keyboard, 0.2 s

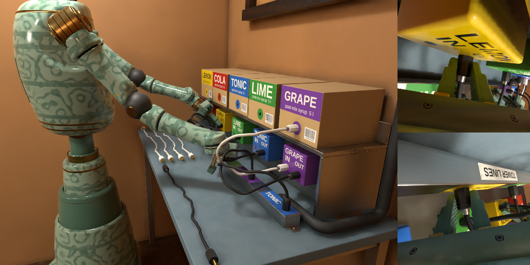R 114 398 1031, 30 51 81, -94 0 35, 20. L 91 349 1302, 68 61 -41, 22 -70 -68, 20. Base. Camera 1253, 0 28 96, 100 1 0

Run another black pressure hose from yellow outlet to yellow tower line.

R> f1 x20 L> d1 x20
